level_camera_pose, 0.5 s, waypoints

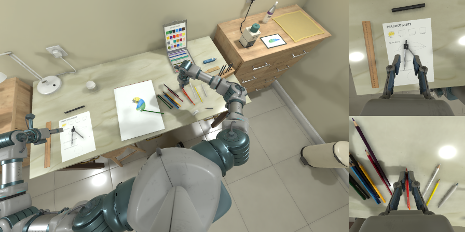R 60 824 556, -4 100 8, 84 -1 54, 6. L -675 721 184, -9 91 40, 98 0 22, 32. Base. Camera 859, 0 93 36, 100 0 0
R515706389496600508584499554006 L331680296491591540598500522032 B500500500

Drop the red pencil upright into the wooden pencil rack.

R553676393467577554584499554000 L332680296491591540598500522032
